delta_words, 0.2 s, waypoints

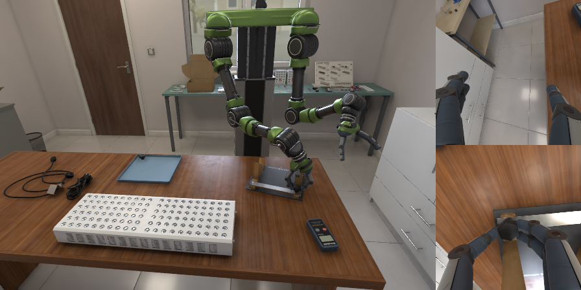R 333 647 852, -1 100 3, -93 -2 38, 26, tips 0 -22 145, 12 21 146, -12 20 146. L 616 522 926, 27 72 -64, -92 38 4, 126, tips 0 75 145, 12 -74 147, -12 -74 147. Base. Camera 704, -1 45 89, 100 3 0

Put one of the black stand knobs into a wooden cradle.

R left 1 down 1 near 1 tipaway 0 open 2t500498500i500502500m500502500 L right 0 B500500500
